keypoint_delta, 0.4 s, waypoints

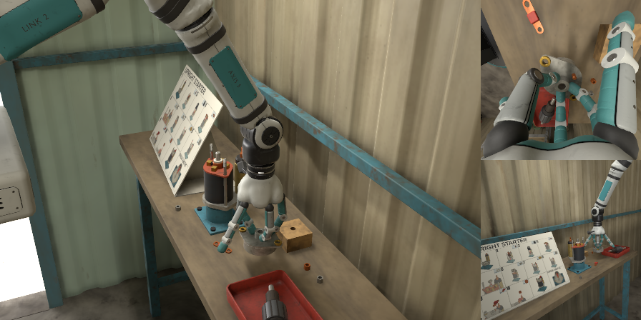R 43 660 941, 0 100 0, 86 0 -52, 21, tips 0 -16 146, 102 -33 138, 12 16 146, -11 15 146, -103 -33 137. Camera 757, 0 45 89, 100 0 0

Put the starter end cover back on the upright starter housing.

R476400547517499496484499502t500518489i498501502m491487491r510486491l503501503
